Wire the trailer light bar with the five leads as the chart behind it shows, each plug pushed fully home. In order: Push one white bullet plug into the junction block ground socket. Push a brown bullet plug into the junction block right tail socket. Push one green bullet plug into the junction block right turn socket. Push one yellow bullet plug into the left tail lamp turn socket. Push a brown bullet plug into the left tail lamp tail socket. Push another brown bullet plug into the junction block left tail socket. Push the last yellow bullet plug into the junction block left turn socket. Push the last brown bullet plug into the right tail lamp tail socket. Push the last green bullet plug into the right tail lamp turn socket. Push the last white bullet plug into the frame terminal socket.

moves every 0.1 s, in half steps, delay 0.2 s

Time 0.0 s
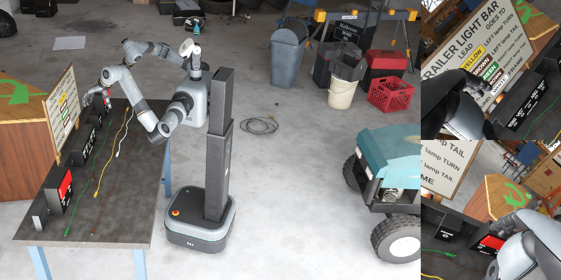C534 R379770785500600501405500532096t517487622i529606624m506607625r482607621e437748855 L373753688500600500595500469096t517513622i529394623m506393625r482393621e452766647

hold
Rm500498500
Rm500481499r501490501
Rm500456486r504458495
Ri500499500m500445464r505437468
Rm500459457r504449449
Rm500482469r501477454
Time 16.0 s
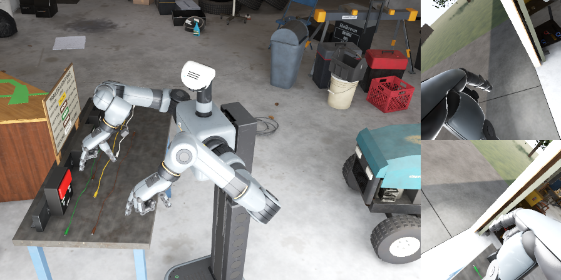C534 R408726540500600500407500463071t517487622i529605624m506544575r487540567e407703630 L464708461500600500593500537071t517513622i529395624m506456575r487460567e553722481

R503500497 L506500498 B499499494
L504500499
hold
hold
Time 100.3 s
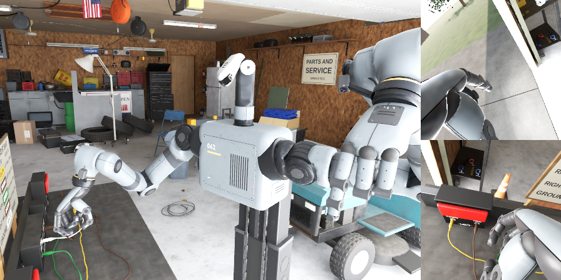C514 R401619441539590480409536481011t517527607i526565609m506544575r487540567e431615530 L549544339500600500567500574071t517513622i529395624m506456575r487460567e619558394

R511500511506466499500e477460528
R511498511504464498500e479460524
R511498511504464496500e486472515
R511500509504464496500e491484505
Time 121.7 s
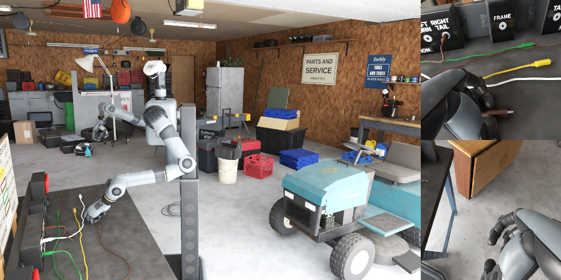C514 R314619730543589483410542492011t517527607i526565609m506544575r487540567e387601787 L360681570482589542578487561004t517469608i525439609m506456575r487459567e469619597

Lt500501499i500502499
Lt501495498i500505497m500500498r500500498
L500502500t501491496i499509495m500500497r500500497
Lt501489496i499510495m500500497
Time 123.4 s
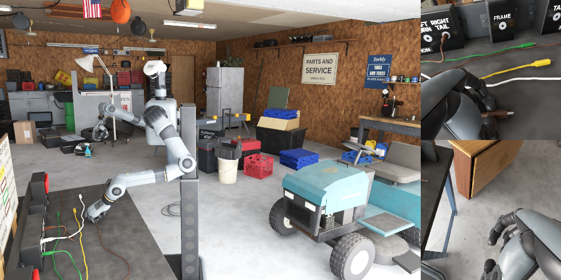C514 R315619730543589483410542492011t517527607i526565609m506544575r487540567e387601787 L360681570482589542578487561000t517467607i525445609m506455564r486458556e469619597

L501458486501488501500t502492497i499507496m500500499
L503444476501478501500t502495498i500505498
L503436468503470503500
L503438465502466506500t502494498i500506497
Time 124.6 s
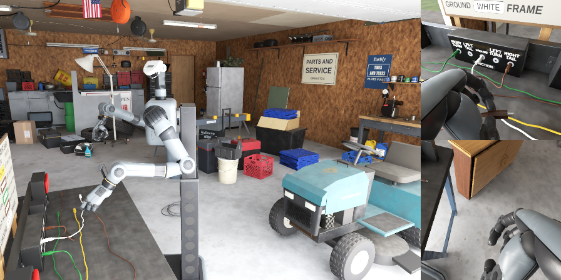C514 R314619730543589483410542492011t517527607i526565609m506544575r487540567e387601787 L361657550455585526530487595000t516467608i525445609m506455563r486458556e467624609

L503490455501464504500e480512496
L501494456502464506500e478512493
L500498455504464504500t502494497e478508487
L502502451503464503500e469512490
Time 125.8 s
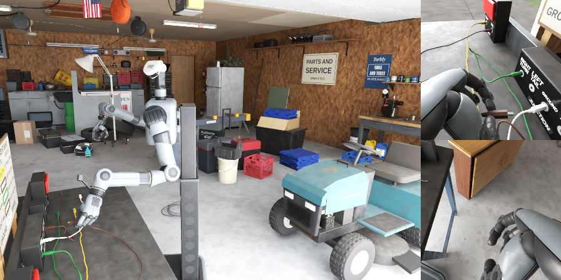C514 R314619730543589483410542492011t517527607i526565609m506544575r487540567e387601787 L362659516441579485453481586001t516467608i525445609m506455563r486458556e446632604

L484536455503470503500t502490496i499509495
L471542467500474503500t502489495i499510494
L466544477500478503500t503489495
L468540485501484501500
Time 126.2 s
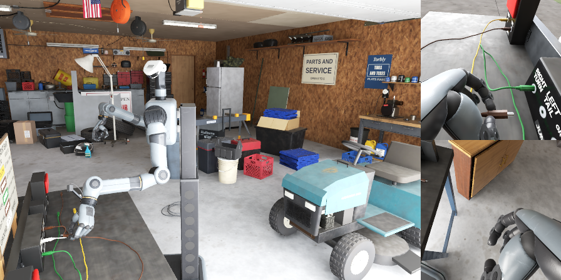C514 R314619730543589483410542492011t517527607i526565609m506544575r487540567e387601787 L359667504444578473434478572000t516467608i525445609m506455563r486458556e433634600

L481522493500492500500
hold
Lt503490496i499509495
L503500500t502493498i499506497
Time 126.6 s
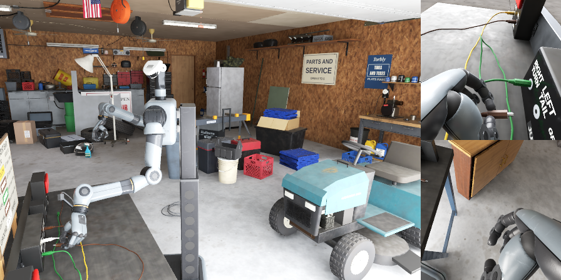C514 R314619730543589483410542492011t517527607i526565609m506544575r487540567e387601787 L354673501446578468428477565000t516467608i525445609m506455563r486458556e423634598

Lt502494498
L499500499
L493500495e499498490
L488498489
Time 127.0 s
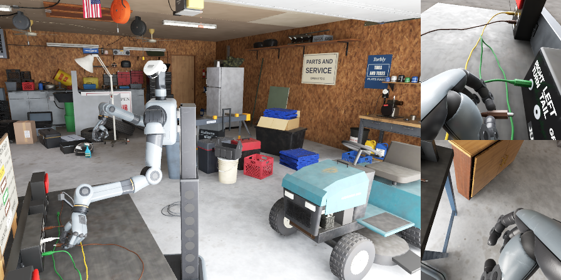C514 R314619730543589483410542492011t517527607i526565609m506544575r487540567e387601787 L354673501446578467428477565000t516467608i525445609m506455563r486458556e423634598

L485498486
L484498485
L482498486
L484500488
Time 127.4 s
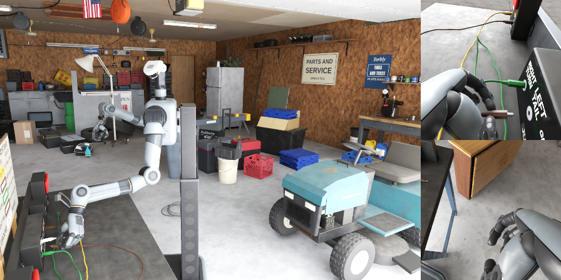C514 R315619730543589483410542492011t517527607i526565609m506544575r487540567e387601787 L351673499446578467428477565000t516467608i525445609m506455563r486458556e422633596

L486500491
L489498494
L492498497
L492498497502500496500
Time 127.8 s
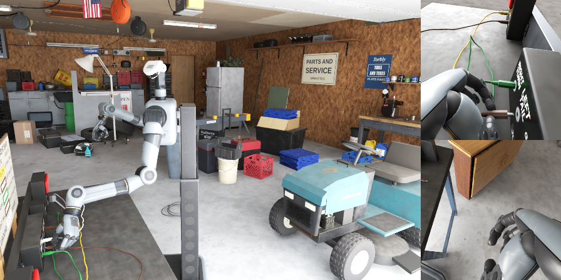C514 R314619730543589483410542492011t517527607i526565609m506544575r487540567e387601787 L348673496446578467428477565000t516467608i525445609m506455563r486458556e418632593

L493492498506502486500
L493486498513502478500m500500501
L492484497516504473500t503493497i500507496
L489488497514504471500t503492496i499508495
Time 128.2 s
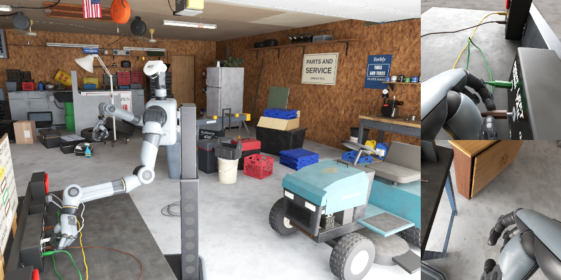C514 R315618730543589483410542492011t517527607i526565609m506544575r487540567e387601787 L347672496452582470427480565000t515467608i525445609m506455563r486458556e415631592

L489492497508502482500t503491496i499509495
Lt504490496i499510494
Lt504489496i499511494
hold
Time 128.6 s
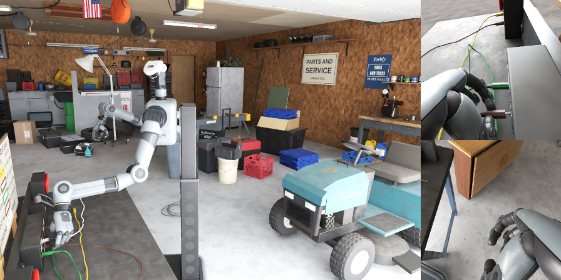C514 R315619730543589483410542492011t517527607i526565609m506544575r487540567e387601787 L347670496465591478425487565000t514466607i525445609m506455564r486458556e408627586

hold
Li499511493
Lt505487494i499513491
L493498498t506481490i499518487r500500501
L492498499t506480489i498520485
L490498501
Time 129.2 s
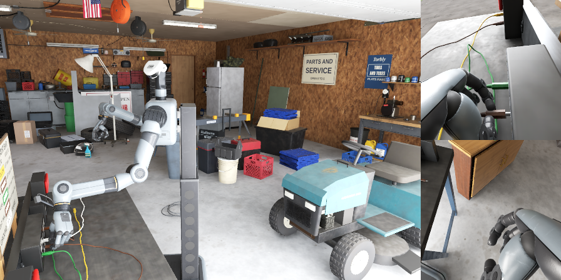C514 R315618730543589483410542492011t517527607i526565609m506544575r487540567e387601787 L347670496465591478425487565000t514466608i525445610m506455564r486458556e408627586

L490498501t507480489
L486498502r500500499
L483496502
L479496500
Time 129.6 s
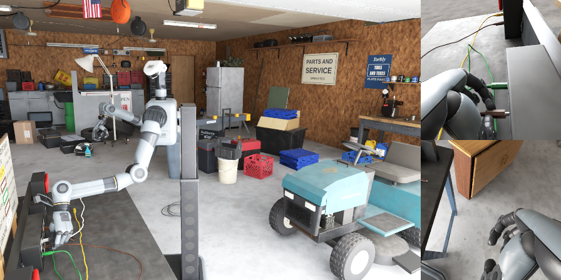C514 R315618729543589483410542492011t517527607i526565609m506544575r487540567e387601787 L346670496465591478425487564000t514465607i525445610m506455564r486458557e408627586

L477496499500502500500
L475496498
R496502501 L472496498
L472494498
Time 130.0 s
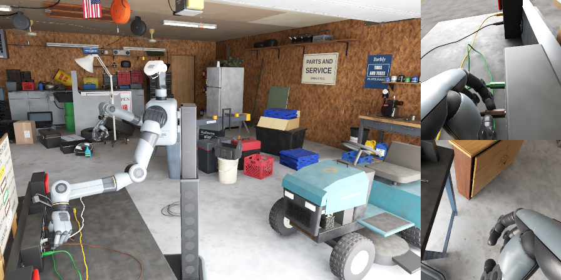C514 R315618729542589483409542492011t517527607i526565609m506544575r487540567e386601786 L346670496466591479424487564000t514464607i525445610m506455564r486458556e406626586

L476492500
R496502501 L476498500
L476502500
hold
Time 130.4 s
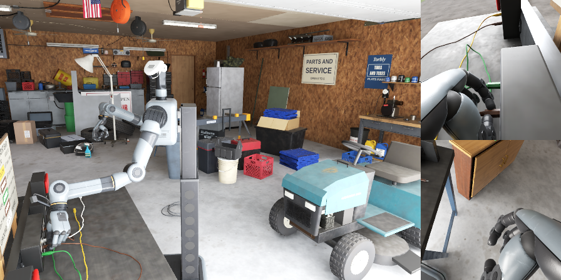C514 R315618729542589483409542492011t517527607i526565609m506544575r487540567e386601787 L344670495466592479424487564000t513463607i525444610m506455564r486458556e405625585

L479498500
hold
hold
hold
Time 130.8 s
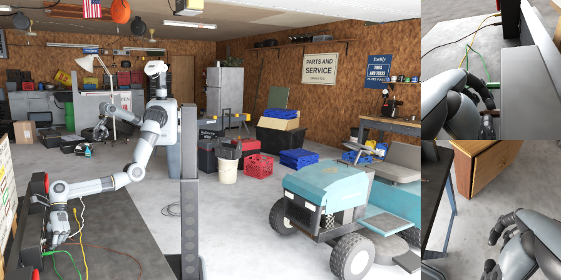C514 R315618730542589483409542492011t517527607i526565609m506544575r487540567e386601787 L344670495466591479424487564000t513463607i525444610m506455564r486458556e405625585

L484500500
L490500501
L494502502
L500502503t506486492i499517489
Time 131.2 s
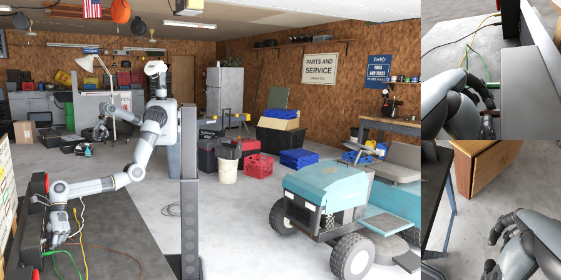C514 R315618730542589483409542492011t517527607i526565609m506544575r487540567e387601787 L344670495465591478424487564000t513463607i525444610m506455564r486458556e405625585

R496502498 L503502500t502495498i500506497
L503502500t499500500i500499500
R500500500 L501502501t499501500
R499500499 L501502499t500502500i500498500
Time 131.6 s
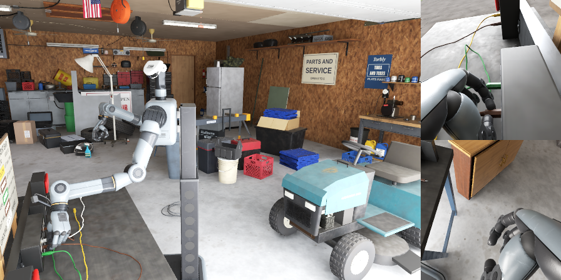C514 R314619730543589483410542492011t517527607i526565609m506544575r487540567e387601787 L345670495465591479425486565000t513464607i525444610m506455564r486458556e406626586

L506498497500502500500t500503500i500498500
R500500497 L507492499499504501500
L512480505498508504500t502508500i501493499m500501504r500501503
L518468508498512507500t503508501i501493499m500501507r500501505e541512507
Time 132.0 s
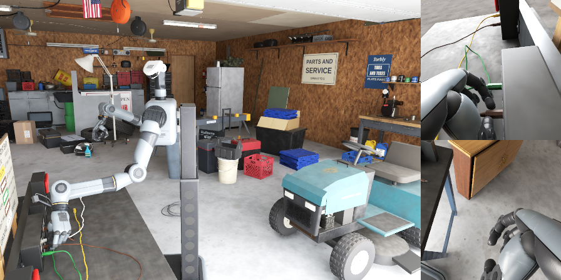C514 R314619730543589483410542492011t517527607i526565609m506544575r487540567e387601787 L345669495465591479426486566002t512466607i525441610m506455564r486458556e407626586

L521462511497518511500t504505500m500501507r500500506e552514507
R501500501 L522460513495524512500i500498499m500500506r500501506
L522460515495528512500m500500504r500501505
R500500503 L519460521496532514500m500500503r500501504
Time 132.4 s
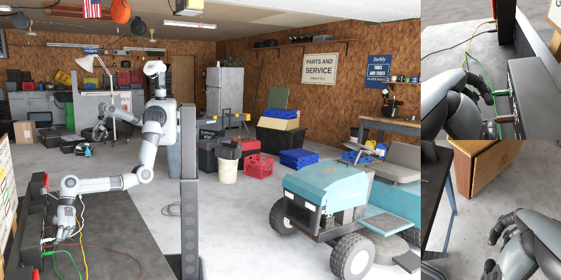C514 R314619729543589483410542492011t517527607i526565609m506544575r487540567e386601786 L349663497457588481434484574012t516473608i526434610m506456571r487458562e415629587

L511468536497536511500
L503478548497536505500
L491490562497536503500
L483496568497536500500e544502517
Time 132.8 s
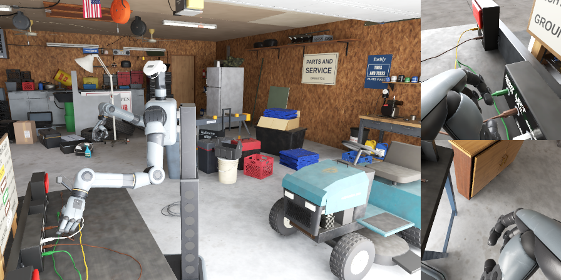C514 R314619729543589483410542492011t517527607i526565609m506544575r487540567e386601787 L352655503446584491456482588012t517473607i526434609m506456575r487460566e428631592

L480498571499536499500e540498512
L479498570499536499500e535498512
L479500572497538497500e531498510
L479502575499538496500e529496509
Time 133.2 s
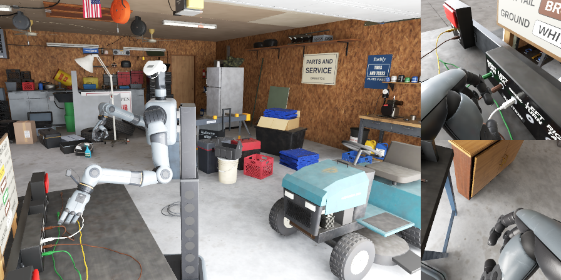C514 R314619730543589483410542492011t517527607i526565609m506544575r487540567e386601787 L348654519446584504481484597012t517473607i526434609m506456575r487460566e438632596

L479504575500536497500e527494506
L477508574499536499500e525494504
L476510575499536499500
L476512578499536499500
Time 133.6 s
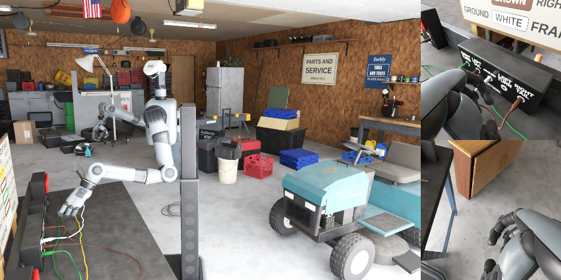C514 R314619730543589483410542492011t517527607i526565609m506544575r487540567e387601787 L343654535451586517508486599012t517473607i526434609m506456575r487460566e444631598

L474514579497538497500
L474516579497538497500
L474518579499536499500
L473520581500536497500e503496489
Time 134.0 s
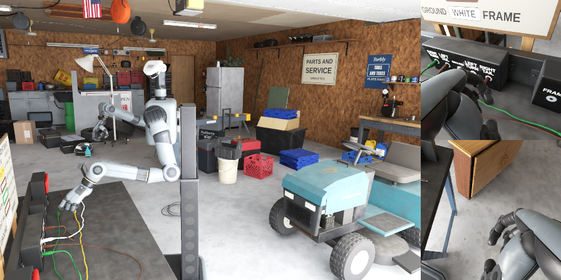C514 R314619730543589483410542492011t517527607i526565609m506544575r487540567e387601787 L338657553459587528535487593012t517473607i526434609m506456575r487460566e448630599

L473522581499536496500e498496483
L474526579497536497500
L476542567499532499500
L479556551500526500500
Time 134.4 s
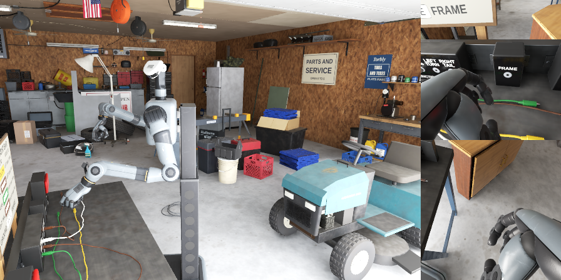C514 R314619730543589483410542492011t517527607i526565609m506544575r487540567e387601787 L332662571470588536559487580012t517473607i526434609m506456575r487460566e448630597

L485558532500518500500
L492552518500512500500
L497532508
hold
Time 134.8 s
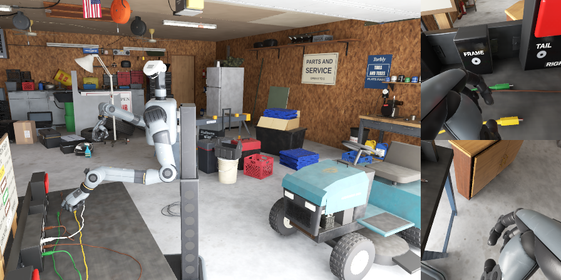C514 R314619730543589483410542492011t517527607i526565609m506544575r487540567e387601787 L328674581478589540572487568012t517473607i526434609m506456575r487460567e446630596

L500500500500500500500
hold
L500500500
L497506508500498497500
L493512517500496497500
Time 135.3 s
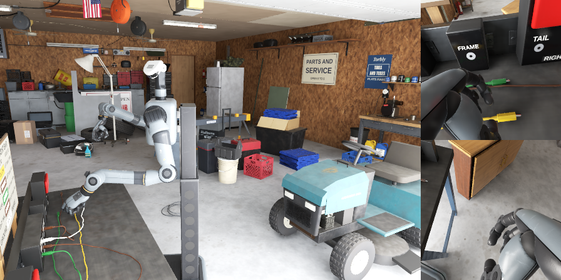C514 R314619730543589483410542492011t517527607i526565609m506544575r487540567e387601787 L328676582479589540573487567012t517473607i526434609m506456575r487460567e445630596

L493516517
L495518512500498500500
L498518504
L500514500
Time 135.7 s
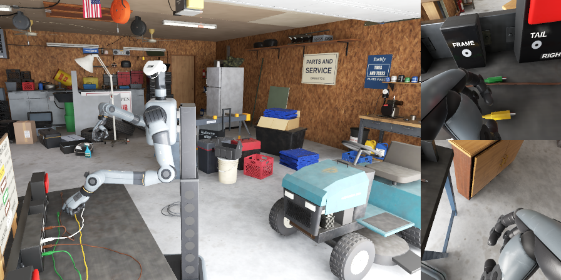C514 R314619730543589483410542492011t517527607i526565609m506544575r487540567e387601787 L327679584479589540572486568012t517473607i526434609m506456575r487460567e444631598

hold
L501504501
R500500500 Lt501498500i500502501
Lt501495500i500504501
